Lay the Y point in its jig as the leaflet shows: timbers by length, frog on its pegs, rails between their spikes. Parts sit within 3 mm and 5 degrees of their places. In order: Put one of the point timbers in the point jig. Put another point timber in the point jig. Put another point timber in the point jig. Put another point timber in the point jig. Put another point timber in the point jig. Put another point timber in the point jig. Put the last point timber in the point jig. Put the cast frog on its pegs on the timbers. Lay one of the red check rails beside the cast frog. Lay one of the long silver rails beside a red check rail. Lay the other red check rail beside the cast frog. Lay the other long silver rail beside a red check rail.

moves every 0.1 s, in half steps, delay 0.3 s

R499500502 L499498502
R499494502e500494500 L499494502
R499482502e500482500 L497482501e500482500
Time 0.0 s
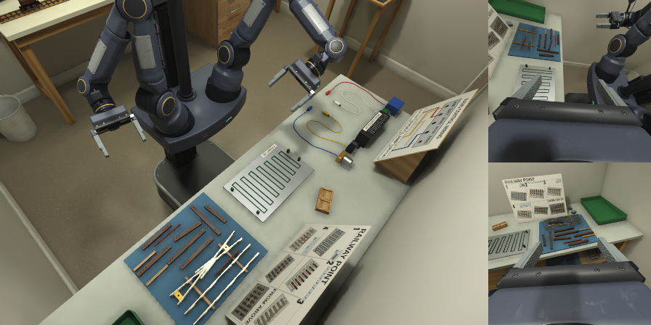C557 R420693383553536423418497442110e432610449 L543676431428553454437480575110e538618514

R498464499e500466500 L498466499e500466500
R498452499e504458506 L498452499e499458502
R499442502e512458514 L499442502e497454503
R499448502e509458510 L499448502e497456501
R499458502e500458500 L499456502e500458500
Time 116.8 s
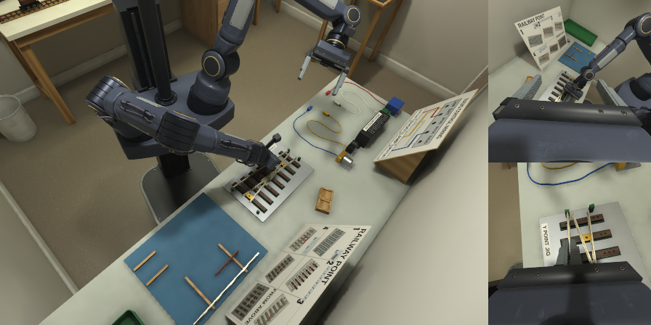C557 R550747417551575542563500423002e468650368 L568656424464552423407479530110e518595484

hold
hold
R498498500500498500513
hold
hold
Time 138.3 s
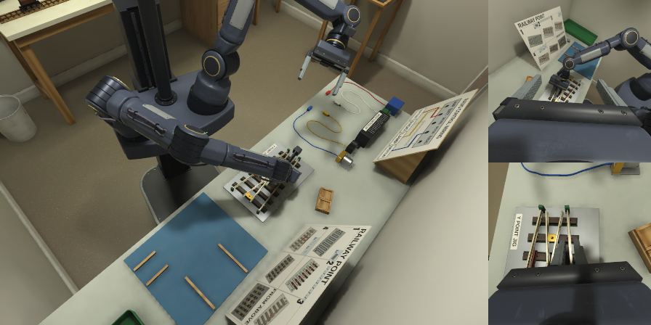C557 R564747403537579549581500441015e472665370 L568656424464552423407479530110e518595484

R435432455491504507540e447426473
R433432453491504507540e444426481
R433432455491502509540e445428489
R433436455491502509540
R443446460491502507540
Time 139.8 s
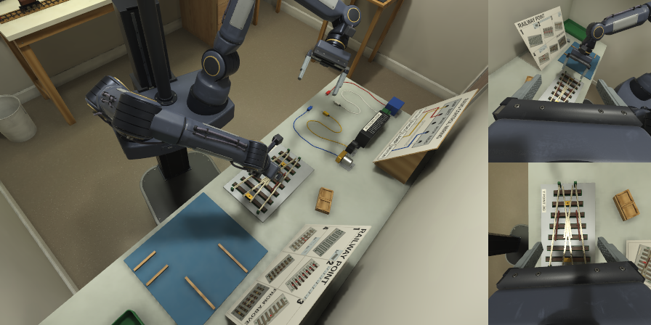C557 R536716383530588536578499437109e448629362 L568656424464552423407479530110e518595484

hold
hold
hold
hold
hold
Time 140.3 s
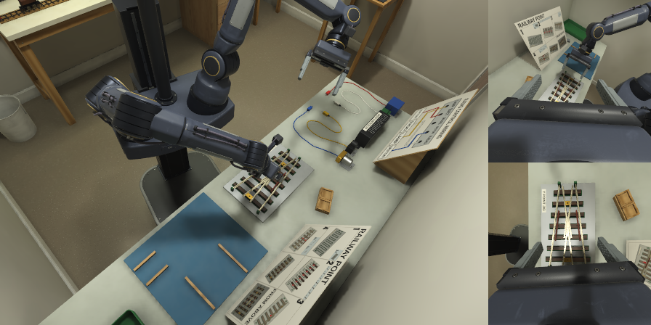C557 R536716383530588536578499437109e448629362 L568656424464552423407479530110e518595484

done
